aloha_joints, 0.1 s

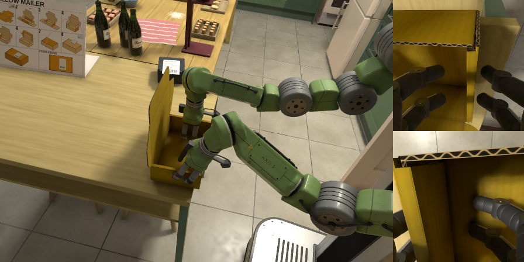R joints -13 20 43 36 40 -124 -41, 600 -88 795, 1 -5 -100, -12 99 -5, 37, tips 18 -29 146, 18 24 143, -18 19 144, -18 -27 146. L joints -9 -23 68 69 35 -107 -40, 557 116 853, 43 -8 -90, -9 99 -13, 39, tips 18 32 146, 18 -23 144, -18 -22 145, -18 31 146. Torso joints 647. Base. Camera 401 627 1538, 18 -69 -70, -94 -33 9
[-0.166, -0.398, 1.188, 1.210, 0.603, -1.870, -0.692, 0.31, 0.018, 0.032, 0.146, 0.018, -0.023, 0.144, -0.018, -0.022, 0.145, -0.018, 0.031, 0.146, -0.231, 0.350, 0.753, 0.636, 0.701, -2.162, -0.717, 0.30, 0.018, -0.029, 0.146, 0.018, 0.024, 0.143, -0.018, 0.019, 0.144, -0.018, -0.027, 0.146, 0.647, 0.000, 0.000, 0.000]

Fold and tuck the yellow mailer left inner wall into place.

[-0.130, -0.350, 1.273, 1.146, 0.689, -2.013, -0.650, 0.63, 0.018, 0.051, 0.146, 0.018, -0.047, 0.146, -0.018, -0.047, 0.147, -0.018, 0.051, 0.146, -0.230, 0.360, 0.706, 0.633, 0.672, -2.110, -0.748, 0.35, 0.018, -0.030, 0.147, 0.018, 0.030, 0.146, -0.018, 0.025, 0.146, -0.018, -0.025, 0.146, 0.646, 0.000, 0.000, 0.001]
